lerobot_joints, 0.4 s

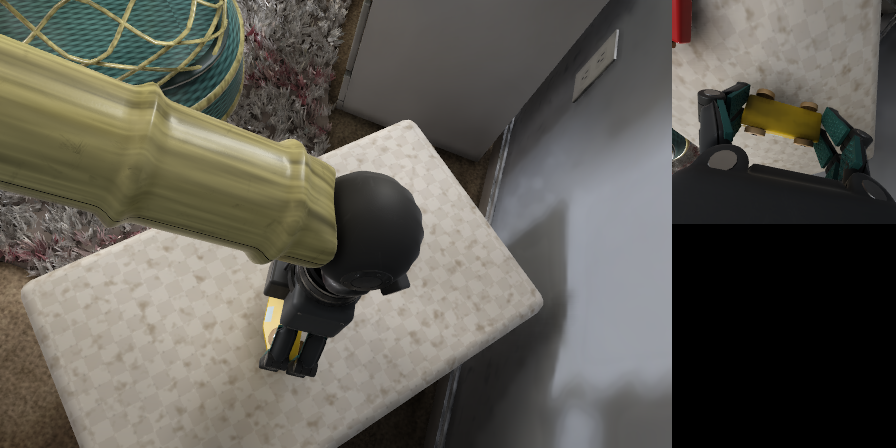R joints 91 12 63 76 93 72 9, 820 32 497, 0 -16 -99, 81 -57 9, 89. Torso joints 380. Camera 919 -65 1054, -30 32 -90, 44 88 17
{"j1.pos": 90.8, "j2.pos": 12.2, "j3.pos": 63.2, "j4.pos": 76.3, "j5.pos": 93.2, "j6.pos": 72.4, "j7.pos": 9.4, "grip.pos": 80, "t1.pos": 380.3}

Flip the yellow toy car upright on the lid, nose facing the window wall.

{"j1.pos": 88.9, "j2.pos": 6.0, "j3.pos": 60.9, "j4.pos": 66.3, "j5.pos": 98.8, "j6.pos": 85.1, "j7.pos": -1.4, "grip.pos": 71, "t1.pos": 380.3}
